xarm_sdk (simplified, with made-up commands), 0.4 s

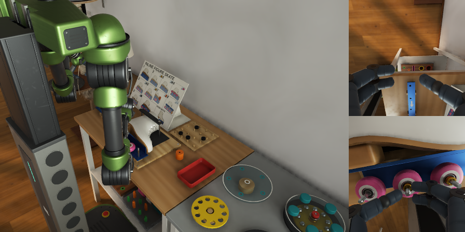R 265 46 87, -1 0 -100, -17 -99 0, 14, tips 0 -16 129, 12 15 131, -12 15 130. L 376 600 182, 0 -1 -100, 98 -20 0, 39, tips 0 28 129, 12 -27 131, -12 -27 131. Base. Camera -333 -907 960, 60 57 -56, 71 -71 3
right.set_servo_cartesian([265.0, 45.5, 87.3, 179.8, 0.3, -9.5])
right.set_gripper_position(94)
right.move_thumb(0.0, -15.8, 128.9)
right.move_index(11.5, 15.4, 131.0)
right.move_middle(-11.5, 15.0, 130.5)
left.set_servo_cartesian([375.6, 600.5, 182.1, -179.9, 0.4, 78.4])
left.set_gripper_position(261)
left.move_thumb(0.0, 28.5, 129.3)
left.move_index(11.5, -27.3, 130.7)
left.move_middle(-11.5, -27.5, 130.7)
base.move(0.0, 0.0, 0.0)

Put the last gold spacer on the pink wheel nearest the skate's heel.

right.set_servo_cartesian([264.6, 45.3, 129.9, 179.7, 0.3, -9.5])
right.move_thumb(0.0, -15.2, 128.9)
right.move_middle(-11.5, 15.0, 130.7)
left.set_servo_cartesian([375.7, 600.6, 181.9, -179.9, 0.4, 78.4])
left.move_thumb(0.0, 27.8, 129.2)
left.move_index(11.5, -27.4, 130.6)
left.move_middle(-11.5, -27.8, 130.6)
base.move(0.2, 0.1, 0.0)
